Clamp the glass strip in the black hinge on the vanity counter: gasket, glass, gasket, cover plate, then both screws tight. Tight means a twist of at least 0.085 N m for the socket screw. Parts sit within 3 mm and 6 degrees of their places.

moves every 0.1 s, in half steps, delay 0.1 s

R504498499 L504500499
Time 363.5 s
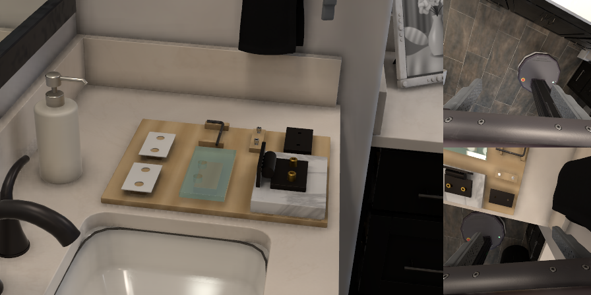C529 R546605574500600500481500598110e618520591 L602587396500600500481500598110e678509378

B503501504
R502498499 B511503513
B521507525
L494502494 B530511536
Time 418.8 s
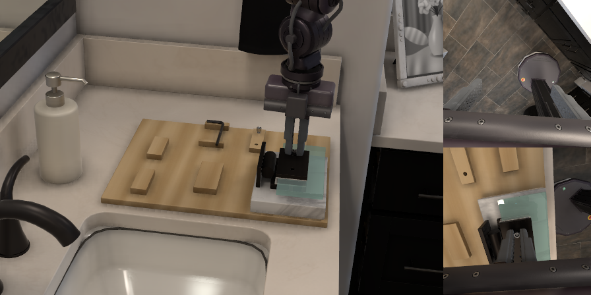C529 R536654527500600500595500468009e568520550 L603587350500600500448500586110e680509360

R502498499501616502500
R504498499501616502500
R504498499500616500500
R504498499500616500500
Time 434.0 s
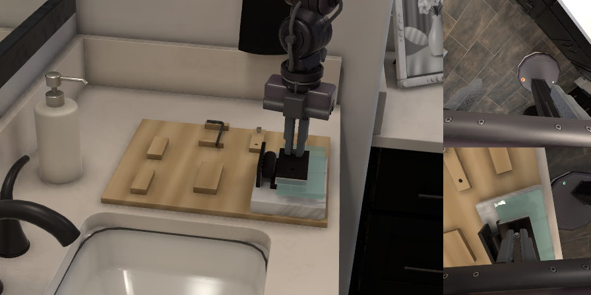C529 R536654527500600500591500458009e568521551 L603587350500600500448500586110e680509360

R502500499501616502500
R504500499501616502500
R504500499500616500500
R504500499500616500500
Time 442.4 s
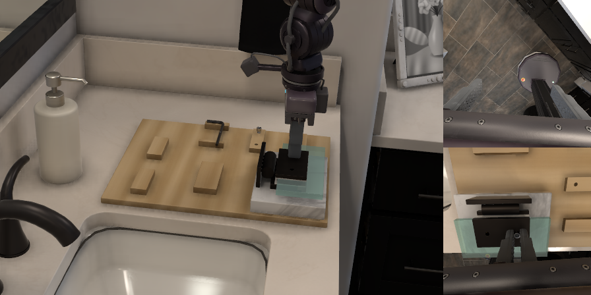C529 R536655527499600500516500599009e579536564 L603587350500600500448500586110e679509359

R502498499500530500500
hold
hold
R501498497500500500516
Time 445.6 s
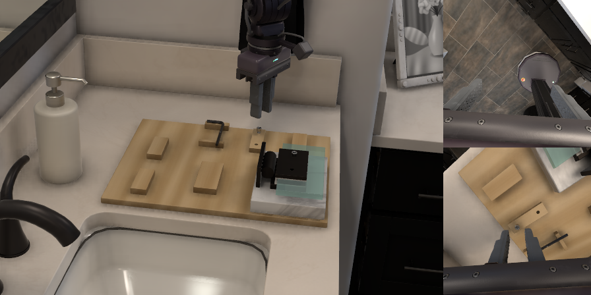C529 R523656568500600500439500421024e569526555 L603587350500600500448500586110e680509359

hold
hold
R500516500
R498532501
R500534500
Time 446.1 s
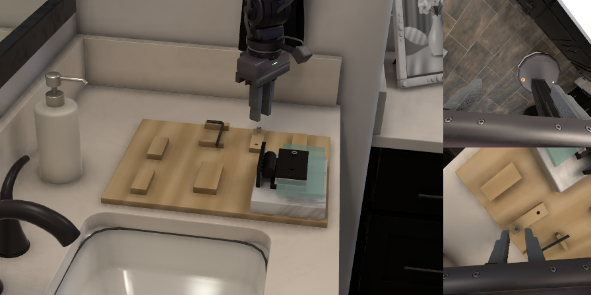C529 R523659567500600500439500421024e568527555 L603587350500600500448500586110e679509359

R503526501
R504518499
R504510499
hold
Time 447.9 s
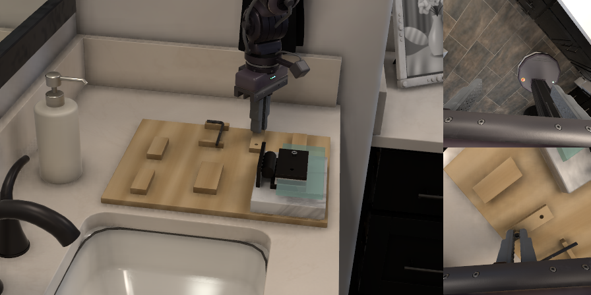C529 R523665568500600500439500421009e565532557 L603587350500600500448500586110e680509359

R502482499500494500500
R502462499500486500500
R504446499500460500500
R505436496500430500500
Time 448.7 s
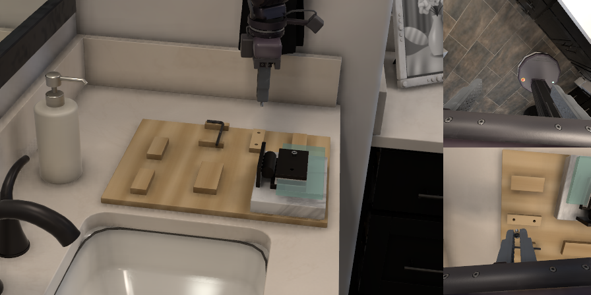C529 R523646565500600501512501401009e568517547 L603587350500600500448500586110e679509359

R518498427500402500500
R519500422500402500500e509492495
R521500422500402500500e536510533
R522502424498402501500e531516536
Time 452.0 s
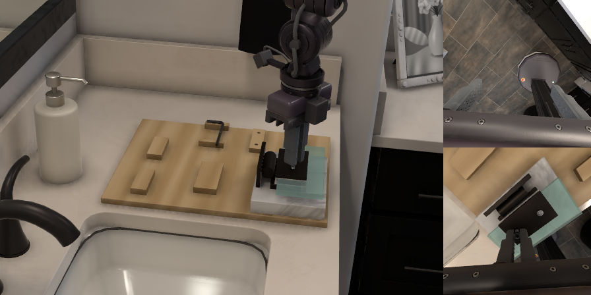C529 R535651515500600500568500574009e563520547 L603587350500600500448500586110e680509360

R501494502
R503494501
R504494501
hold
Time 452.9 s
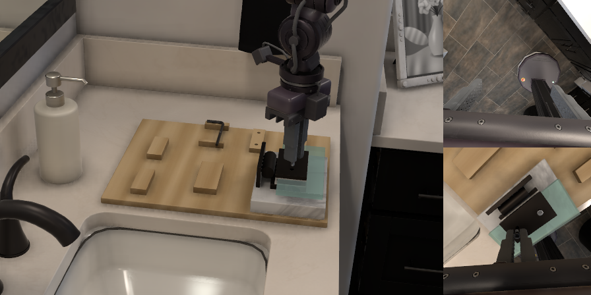C529 R534650515500600500567500575009e564518546 L603587350500600500448500586110e680509360

R503502501
R503506503
R503508503
R503510501501498502500
R502510499
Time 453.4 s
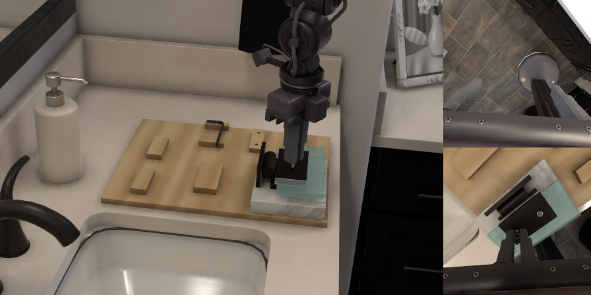C529 R535651515500600500566500575009e564519547 L603587350500600500448500586110e680509360

R502510499500498500500
R503508501
R503508501500498500500
R504506499
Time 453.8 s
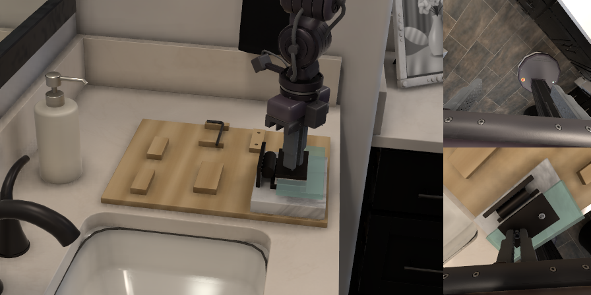C529 R534653515500600500565500576009e562521547 L603587350500600500448500586110e680509360

hold
hold
R503498501500528500500
R503498501500560500500
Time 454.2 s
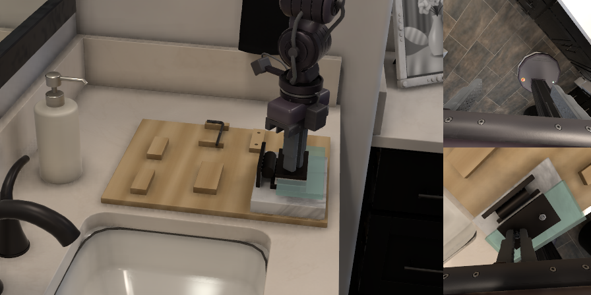C529 R535654515500600500565500576009e561522548 L603587350500600500448500586110e680509360

R503500501500586500500
R503500501500606500500
R503500501500616500500
R503500501500616500500
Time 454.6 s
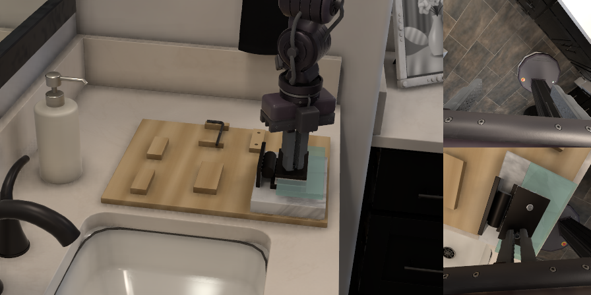C529 R534654515500600500597500524009e562524551 L603587350500600500448500586110e680509360

R503500501501616502500
R503500501501616502500
R503500501500616500500
R503500501500616500500
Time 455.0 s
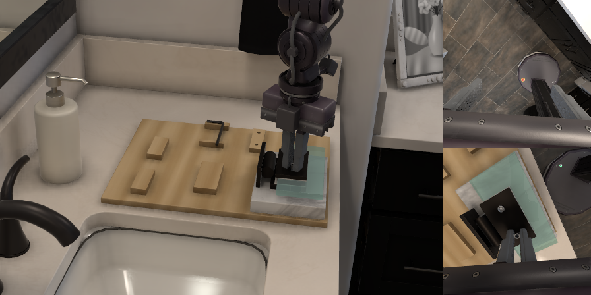C529 R534654515500600500579500439009e564528554 L603587350500600500448500586110e680509360

R503500501500616500500
R503500501500616500500
R503500501500616500500
R503500501500616500500
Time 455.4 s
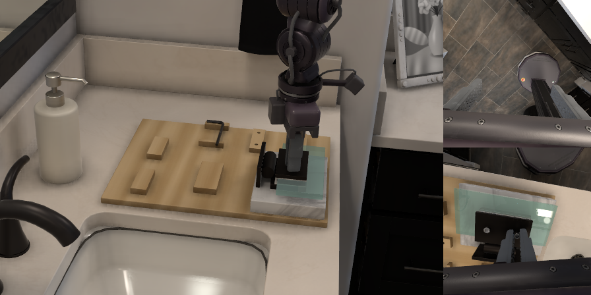C529 R534654515500600500501500400009e566531557 L603587350500600500448500586110e680509360

R503500501500616500500
R504500501500616500500
R504500501500618500500
R504500501500616500500
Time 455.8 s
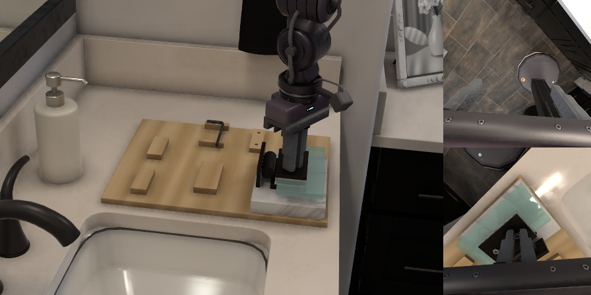C529 R534654515500600500423500436009e567534559 L603587350500600500448500586110e680509360

R504500501500616500500
R504500501500616500500
R504500501500616500500
R504500501499616498500
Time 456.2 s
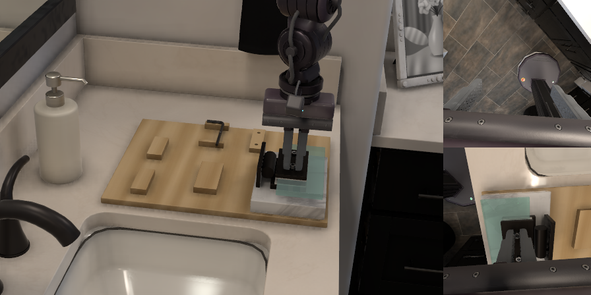C529 R534654515500600500402500521009e569536561 L603587350500600500448500586110e680509360

R504500501499616498500
R503500501500616500500
R503500501500616500500
R503500501500614500500
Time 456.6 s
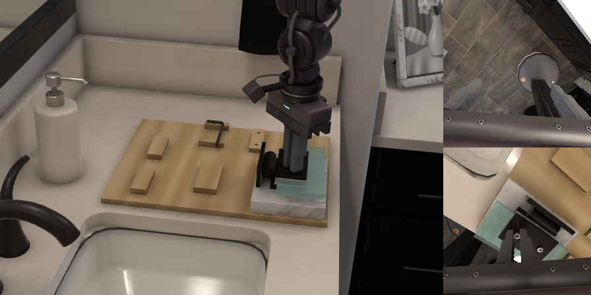C529 R535654515500600500455500589009e569538562 L603587350500600500448500586110e680509360

R503500501500596500500
R503500501500572500500
R503500501500540500500
hold
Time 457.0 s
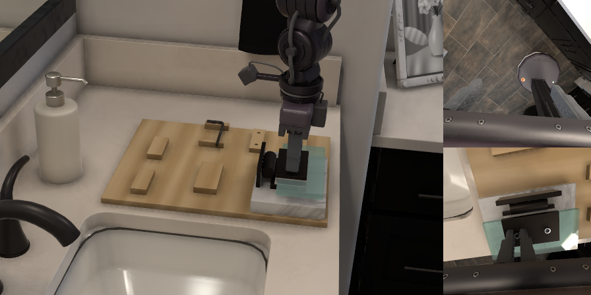C529 R535654515500600500526500597009e570540563 L603587350500600500448500586110e680509360

hold
R503500501500496500510
R503500501500490500509
R503500501500476500500
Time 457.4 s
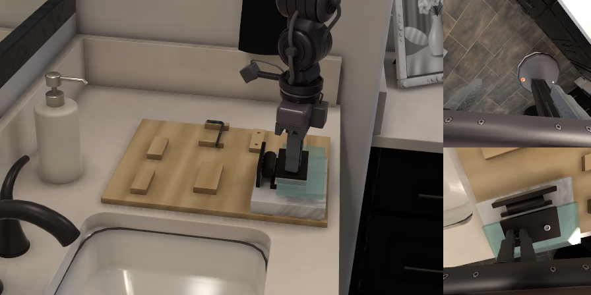C529 R535654515500600500530500595009e570540563 L603587350500600500448500586110e680509360

R503500501500454500500
R503500501500422500500
R502498499500396500500
R501498497500386500500
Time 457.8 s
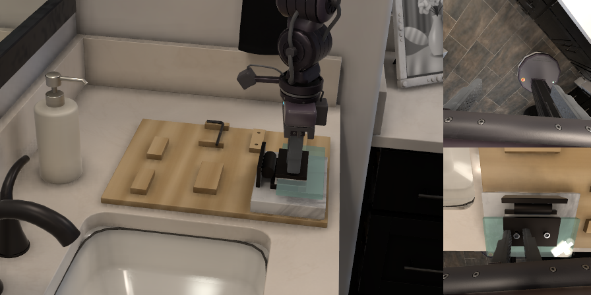C529 R535655516500600500494500600018e570539562 L603587350500600500449500586110e680509360

R504498499500384500500
R502498499500384500500
R502496499500384500500
R503498501501386502500
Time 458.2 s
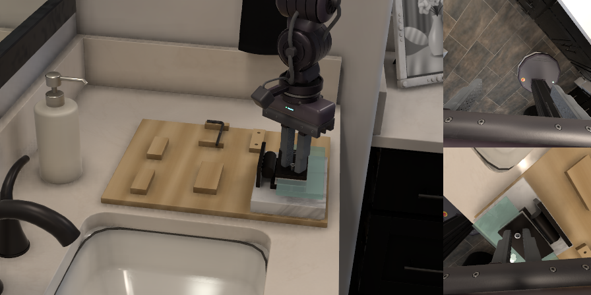C529 R535654515501600500418501558018e568537561 L603587350500600500449500586110e680509360

R503498501499384503500
R503498501500384500500
R502498499500384500500
R502498499500384500500e495496497
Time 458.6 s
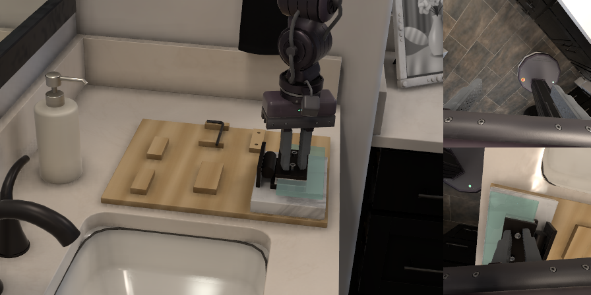C529 R535654515500600500404500473018e568534559 L603587350500600500448500586110e680509360

R502498499500384500500
R503498501500384500500
R503498501500384500500
R502498499500384500500
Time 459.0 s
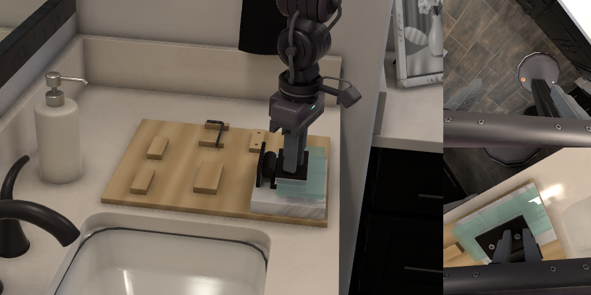C529 R535654515501600500461500408018e566532558 L603587350500600500448500586110e680509359

R502498499500384500500
R502498499498384501500
R504498501498384501500
R503498501500384500500
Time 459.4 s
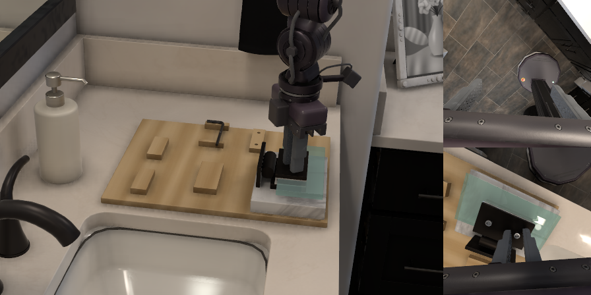C529 R535654515501600500548500412018e565529555 L603587350500600500448500586110e680509359

R503498501501384502500
R502498499500382500500
R502498499500384500500
R503498501500384500500
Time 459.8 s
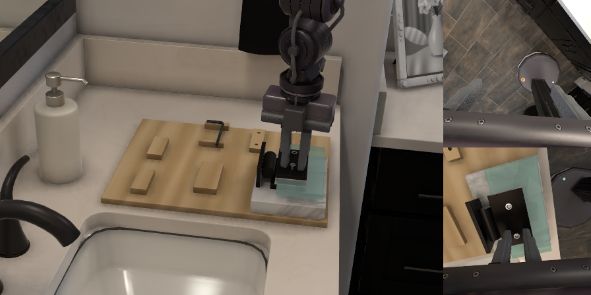C529 R535654515500600500599500483018e563526552 L603587350500600500448500586110e680509359

R503498501500388500500
R502498499500410500500
R502498499500436500500
R504498499500466500500
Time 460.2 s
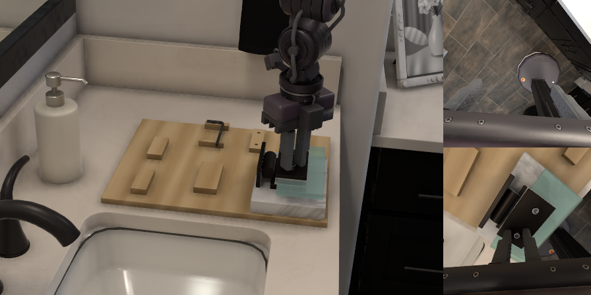C529 R534654515500600500580500559018e562522549 L603587350500600500448500586110e680509359

hold
R503498501
R503498501500500500500
hold
R503500501500500500483
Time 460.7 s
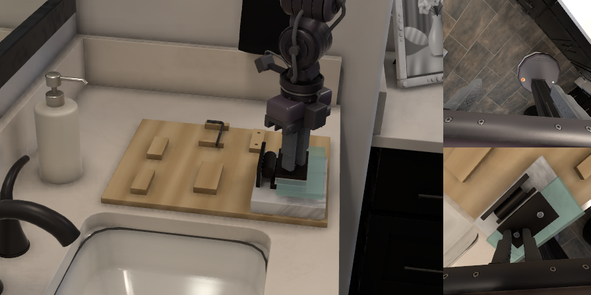C529 R535654515500600500570500571018e562522548 L603587350500600500448500586110e680509359

hold
hold
R502498499
hold
hold
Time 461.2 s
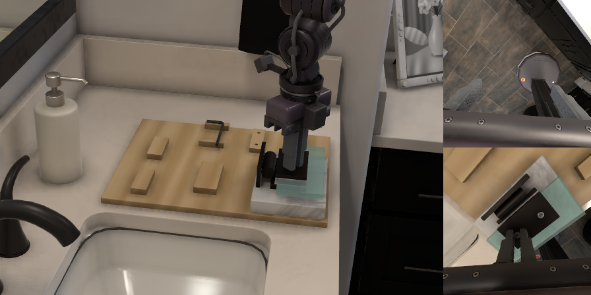C529 R535654515500600500570500571009e562522548 L603587350500600500448500586110e680509359

R503498501500504500500
R503498501500526500500
R503498501500556500500
R503498501500584500500
R503498501500604500500
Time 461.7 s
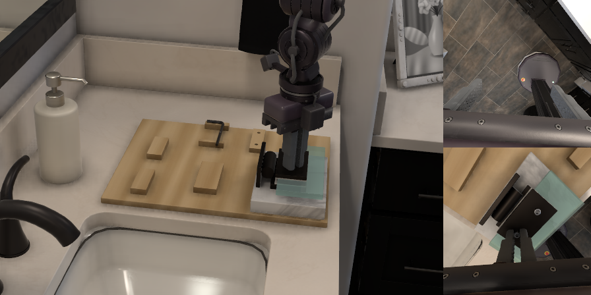C529 R535654515500600500584500554009e562523549 L603587350500600500448500586110e680509359

R503498501500614500500
R503498501500616500500
R504498501500616500500
R504498501500616500500
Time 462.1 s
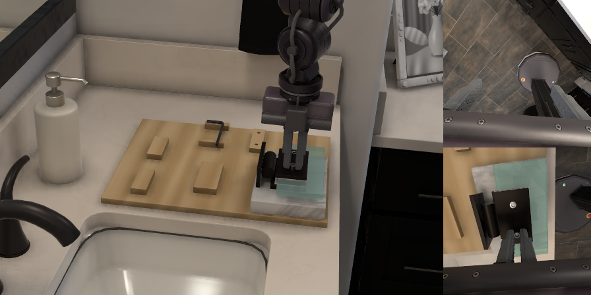C529 R534654515500600500596500473009e564526553 L603587350500600500448500586110e680509359

R504498501500616500500
R504498501500616500500
R504498501500616500500
R504498501500616500500
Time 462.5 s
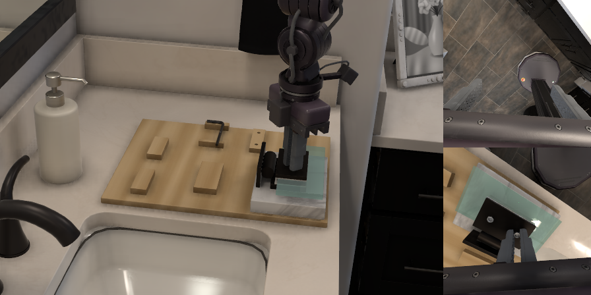C529 R534654515500600500539500408009e566529556 L603587350500600500448500586110e680509359

R504498501500616500500
R504498501499616498500
R504498501499618498500
R504498501500618500500
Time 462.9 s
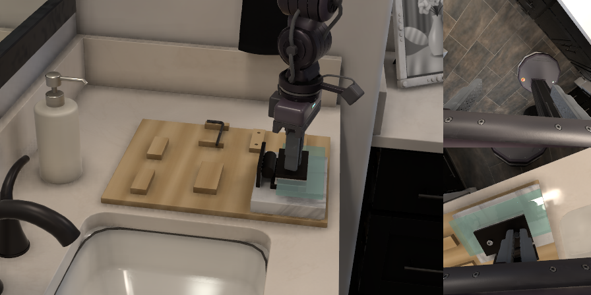C529 R534654515500600500452500412009e567532558 L603587350500600500448500586110e680509359

R504498501500616500500
R504498501500616500500
R504498501500616500500
R504498501500616500500
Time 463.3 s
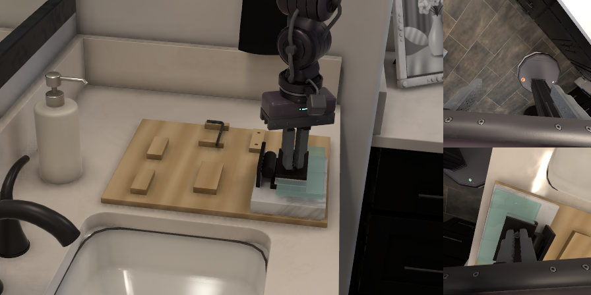C529 R534654515500600500401500483009e568535560 L603587350500600500448500586110e680509359

R504498499500616500500
R504498499500616500500
R504498499500616500500
R504498499500616500500
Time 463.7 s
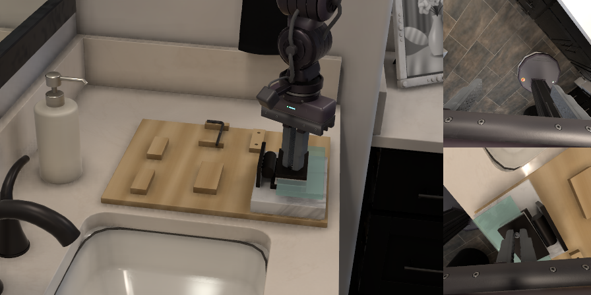C529 R534654515500600500425500566009e569537562 L603587350500600500448500586110e680509359

R504498501500616500500
R504498501500614500500
R504498501500594500500
R503498501500568500500
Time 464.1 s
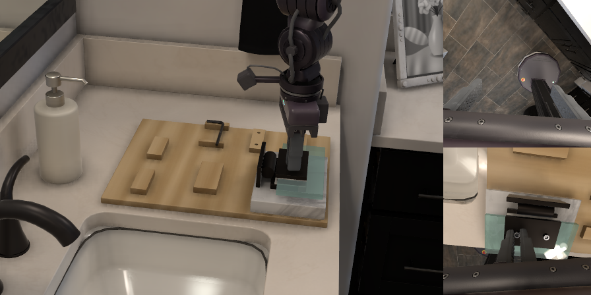C529 R535654515500600500504500600009e570539563 L603587350500600500448500586110e680509359

R503498501500538500500
hold
hold
R503498501500496500510
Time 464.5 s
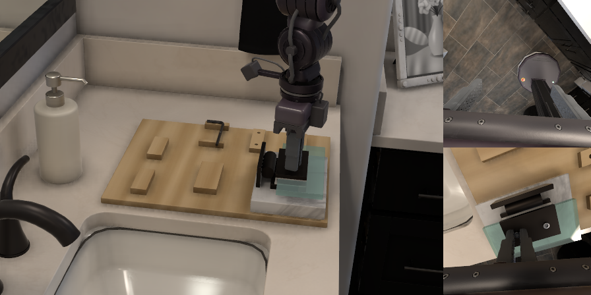C529 R535654515500600500536500593009e570540563 L603587350500600500448500586110e680509359

R503498501500490500509
R503498501500474500500
R503498501500454500500
R502498499500424500500
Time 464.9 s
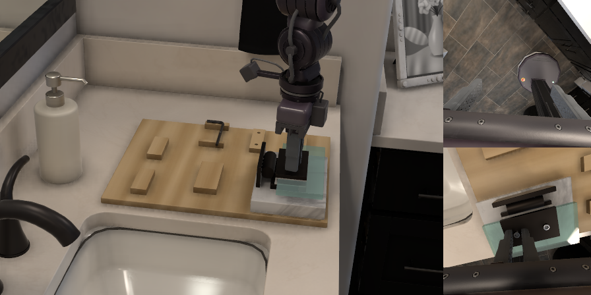C529 R535654515500600500527500596019e570539563 L603587350500600500448500586110e680509359

R502500499500396500500
R502500499500386500500
R502498499500384500500
R504498499500384500500
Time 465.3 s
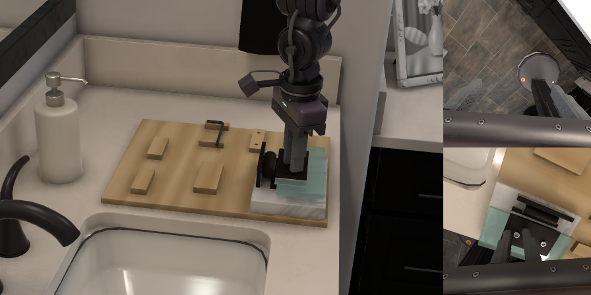C529 R535654516500600500457500590018e569538562 L603587350500600500449500586110e679509359

R504498499500384500500
R503498501500384500500
R503498501500384500500
R502498499498384501500
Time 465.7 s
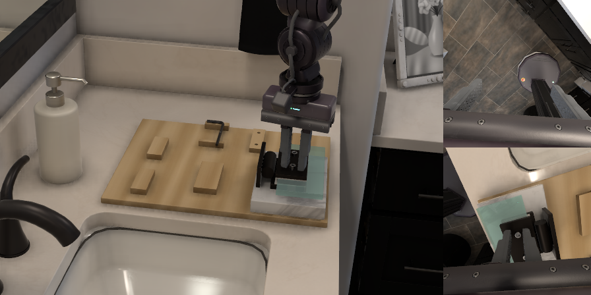C529 R535654515501600500402501522018e568535560 L603587350500600500448500586110e680509359

R502500499498384501500e496498495
R503500501501384502500
R503498501501384502500
R502498499500384500500
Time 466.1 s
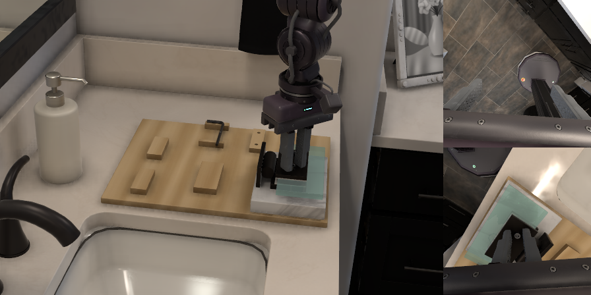C529 R535654515500600500422500438018e567533559 L603587350500600500449500586110e680509359

R502498499500382500500
R502498499500384500500
R503498501500384500500
R503498501500384500500
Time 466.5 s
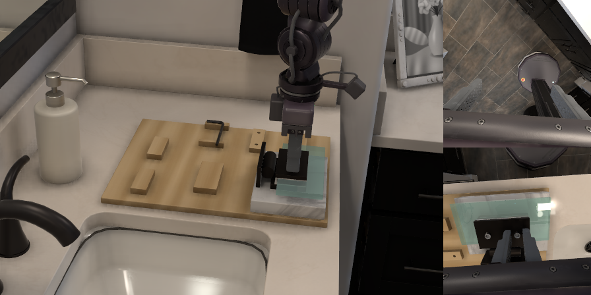C529 R535654515500600500500500400018e566531557 L603587350500600500448500586110e680509359

R503498501500384500500
R502500499498384501500
R502500499500384500500
R502498499500384500500
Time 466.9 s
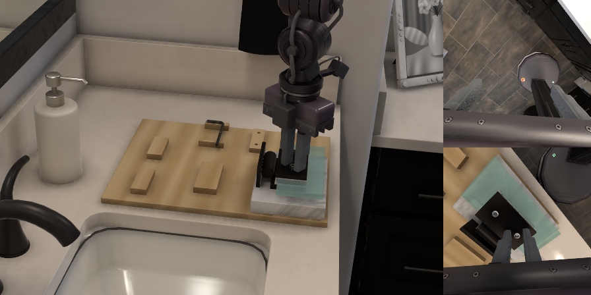C529 R535654515500600500578500438018e565528554 L603587350500600500448500586110e680509359

R503498501500384500500
R503498501500382500500
R504498499500386500500
R504498499498404501500
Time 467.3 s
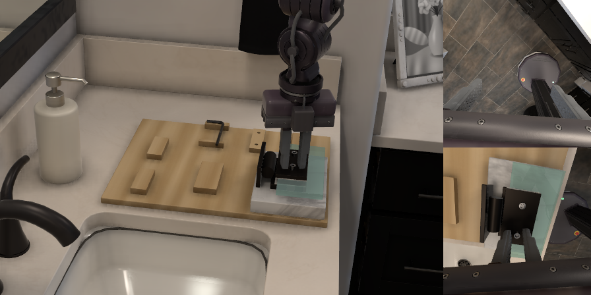C529 R534654516500600501597500523018e563524551 L603587350500600500448500586110e680509359

R502498499498428501500
R503500501500460500500
R503500501500486500500
hold
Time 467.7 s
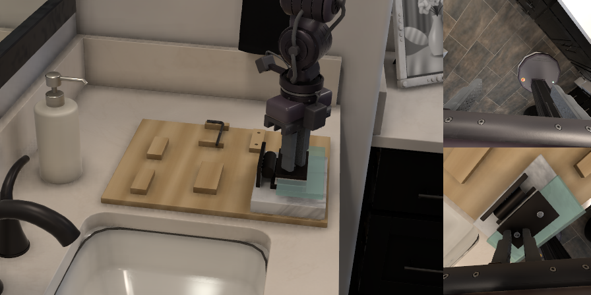C529 R535654515500600500571500571018e562522548 L603587350500600500448500586110e680509359

hold
R503498501500502500482
hold
hold
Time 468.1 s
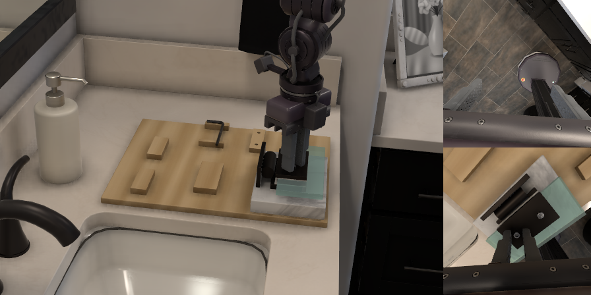C529 R535654515500600500570500571018e562522548 L603587350500600500448500586110e680509359

hold
hold
hold
R503498501500504500500
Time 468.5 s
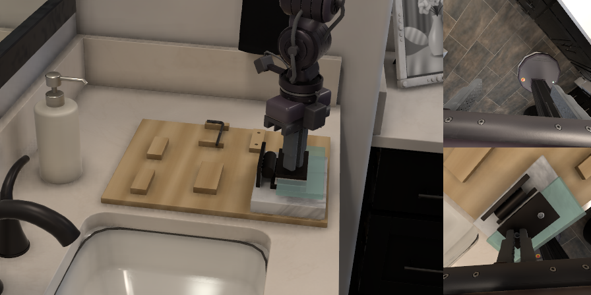C529 R535654515500600500570500571008e562522548 L603587350500600500448500586110e680509359

R503498501500528500500
R503498501502556499500
R503498501502584499500
R504498501500606500500
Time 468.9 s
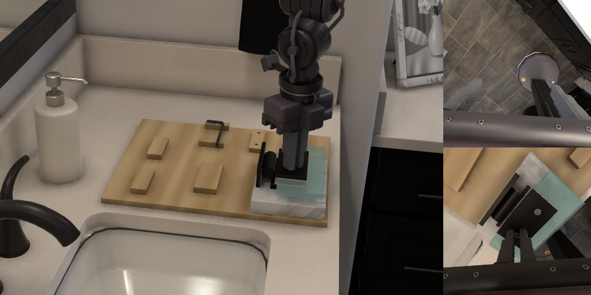C529 R535654515500600500584500554008e562523549 L603587350500600500448500586110e680509360

R504500501501614502500
R504500501500616500500
R504500501500616500500
R504500501500616500500
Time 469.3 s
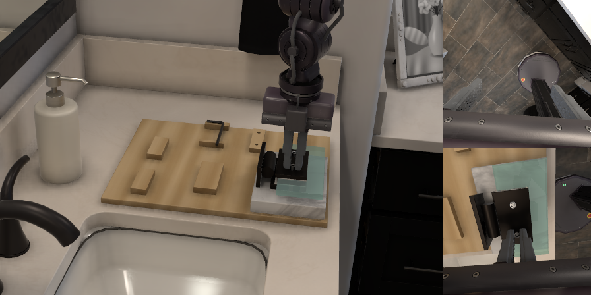C529 R534654515500600500596500472008e564526553 L603587350500600500448500586110e680509360

R504500501500616500500
R504500501500616500500
R504500501500618500500
R504500501500616500500
